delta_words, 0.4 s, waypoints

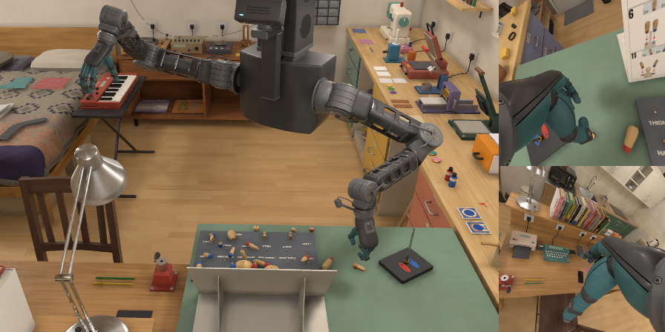R -492 577 1472, 0 100 0, -52 0 -85, 96, tips 15 -12 123, 21 106 124, 4 106 125, -13 107 122. L 353 1050 1176, -14 94 31, -36 -34 87, 17, tips 16 -24 106, 17 -69 107, 6 -43 74, -10 -40 66. Base. Camera 1186, 0 52 85, 100 0 0

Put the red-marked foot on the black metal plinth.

R right 0 L right 26 down 8 near 25 tipnear 3 cw 17 tipleft 5 close 1t500500500i500500500m500500499r500500500 B500500500
